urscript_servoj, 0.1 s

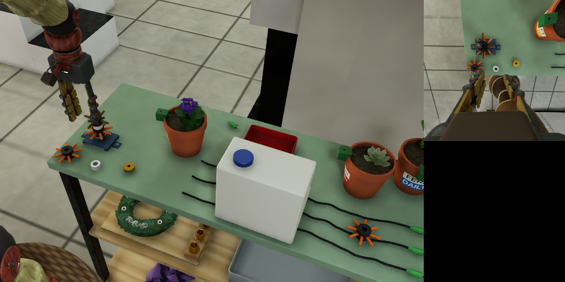R joints -27 5 33 95 0 47 17, 495 236 191, 0 0 -100, 17 -98 0, 48. Torso joints 268. Base. Camera -65 -453 914, 62 34 -70, 49 -87 1
servoj([-0.4675, 0.0817, 0.5798, 1.6636, 0.0011, 0.8137, 0.2928])
rq_move(162)
set_torso([0.268])
set_base([0.000, 0.000, 0.0000])

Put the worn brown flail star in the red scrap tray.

servoj([-0.4747, 0.1958, 0.5279, 1.5245, 0.0008, 0.8982, 0.3007])
